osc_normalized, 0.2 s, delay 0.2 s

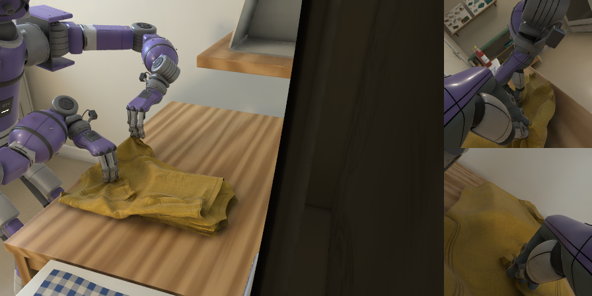R 459 -40 26, 32 -7 -95, 92 -21 33, 0, tips 12 52 122, 21 47 125, 1 51 126, -13 47 121. L 441 102 87, -1 -29 -96, 4 96 -29, 0, tips 15 -40 125, 21 -51 126, 4 -46 125, -12 -47 122. Base. Camera 1044 -708 592, -32 81 -49, 92 38 3

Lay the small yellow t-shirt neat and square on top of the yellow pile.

[-0.003, -0.001, -0.003, 0.001, 0.010, 0.007, 1.00, 0.000, 0.000, 0.000, 0.000, 0.000, 0.000, 0.000, 0.000, 0.000, 0.000, 0.000, 0.000, 0.000, 0.000, 0.000, 0.000, 0.000, 0.000, 0.99, 0.000, 0.000, 0.000, 0.000, 0.000, 0.000, 0.000, 0.000, 0.000, 0.000, 0.000, 0.000, 0.000, 0.000, 0.000]
